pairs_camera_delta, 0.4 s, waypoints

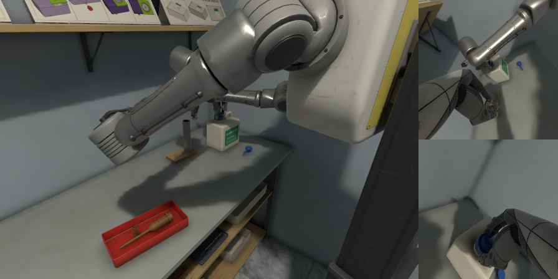R 51 -132 1253, -2 90 43, 38 -40 83, 43, tips 14 20 134, 26 79 135, 7 80 135, -11 45 61. L -59 -114 910, -10 88 46, -26 43 -87, 8, tips 16 -32 134, 17 -67 136, 7 -47 74, -11 -45 66. Base. Camera 629, 0 -90 -44

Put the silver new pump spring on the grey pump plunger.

R: position x=+0 y=+1 z=-2 rotation rx=+0.3 ry=+19.2 rz=+8.3 grip=+1 thumb thumb_x=+0 thumb_y=-1 thumb_z=+0 index index_x=+0 index_y=+1 index_z=+0 middle middle_x=+0 middle_y=+1 middle_z=+0 ring ring_x=+0 ring_y=+0 ring_z=+1 | L: position x=+0 y=+0 z=+0 grip=-8 thumb thumb_x=+1 thumb_y=-8 thumb_z=-2 index index_x=+1 index_y=+8 index_z=-2 middle middle_x=+0 middle_y=+0 middle_z=-1 ring ring_x=+0 ring_y=+0 ring_z=-1 | base forward=-1 left=+0 turn_left=+0.0
